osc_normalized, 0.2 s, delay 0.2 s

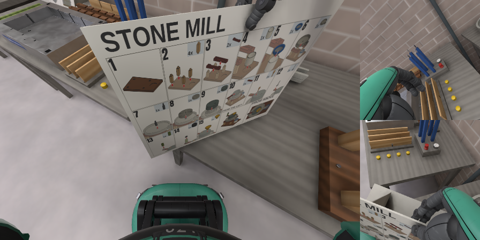R 435 -102 303, -39 26 -89, 89 34 -29, 0, tips 15 40 124, 24 53 125, 7 53 125, -10 42 56, -22 42 51. L 433 379 368, 23 -10 -97, -88 41 -26, 50, tips 15 -14 124, 24 -79 126, 6 -79 126, -10 -40 66, -21 -39 59. Base. Head 0 42. Camera 221 0 384, 48 0 -88, 0 -100 0

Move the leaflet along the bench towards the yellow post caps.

[0.032, 0.101, 0.002, -0.003, 0.004, 0.233, 1.00, 0.000, 0.000, 0.000, 0.000, 0.000, 0.000, 0.000, 0.000, 0.000, 0.000, 0.000, 0.000, 0.000, 0.000, 0.000, 0.000, 0.000, 0.000, 0.000, 0.000, 0.000, -0.05, 0.000, 0.000, 0.000, 0.000, 0.000, 0.000, 0.000, 0.000, 0.000, 0.000, 0.000, 0.000, 0.000, 0.000, 0.000, 0.000, 0.000, 0.000, 0.000, 0.000]
